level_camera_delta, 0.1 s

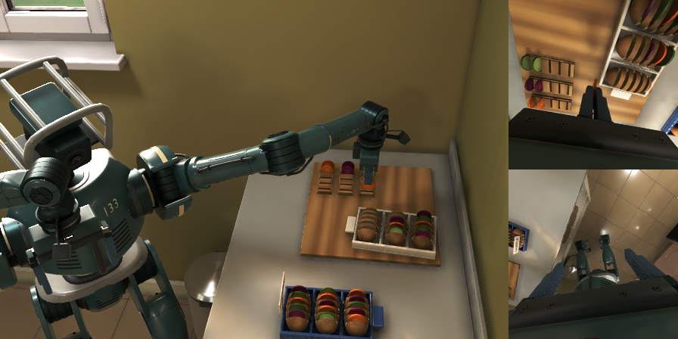R -364 759 701, 0 100 0, -86 0 -50, 110. L 243 1011 1225, 0 100 2, -22 2 -98, 4. Base. Camera 1136, -4 62 79, 100 7 0

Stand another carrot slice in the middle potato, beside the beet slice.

R500500500 L529497460500501500501 B500500500
